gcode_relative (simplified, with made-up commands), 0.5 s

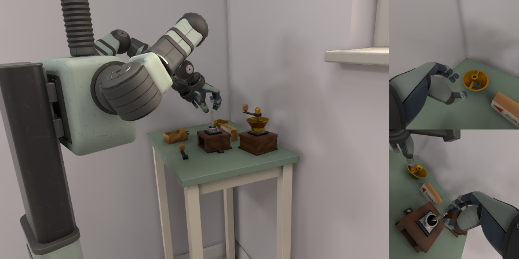R 546 102 164, 12 2 -99, 99 -12 12, 23, tips 13 22 104, 20 57 105, 5 57 105, -8 35 51. L 655 280 115, 43 -32 -84, -59 -81 1, 35, tips 13 -15 104, 20 -63 105, 5 -63 105, -8 -33 55. Base. Camera -209 -808 429, 57 77 -28, 79 -61 -7

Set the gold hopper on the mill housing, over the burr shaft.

T1 G91 G1 X-20.0 Y-77.5 Z20.8 A17.5 B1.3 C3.6 S24.8
T1 M100 (ring) 0.0 -1.2 2.7
T2 G91 G1 X47.7 Y-1.7 Z-26.9 A1.9 B1.7 C10.4 S37.8
T2 M100 (thumb) 0.2 -2.1 0.9
